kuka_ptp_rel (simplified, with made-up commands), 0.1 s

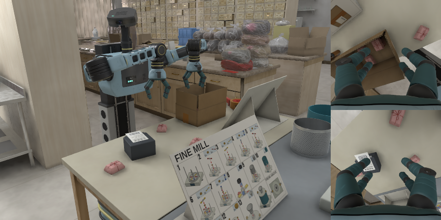R joints 102 30 -81 115 -77 104 -151, 370 -72 1042, 5 -9 -99, 53 84 -5, 65, tips 19 -40 131, 19 41 131, -19 40 131, -19 -40 131. L joints 119 61 -99 124 -70 96 -60, 376 207 1043, 0 0 -100, -53 -85 -1, 65, tips 19 41 131, 19 -41 131, -19 -40 131, -19 40 131. Torso joints 663. Base. Camera 1296 -919 1396, -68 66 -33, 70 71 -3

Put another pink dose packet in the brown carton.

R: PTP_REL {A1 -0.03, A2 -0.12, A3 -0.06, A4 -0.21, A5 -0.06, A6 0.00, A7 -0.10}
R: GRIP(64.4)
L: PTP_REL {A1 -0.07, A2 0.00, A3 -0.05, A4 -0.15, A5 -0.06, A6 -0.02, A7 -0.16}
L: GRIP(65.5)
SET_base({forward -1.0, left -4.7, turn_left -0.88})
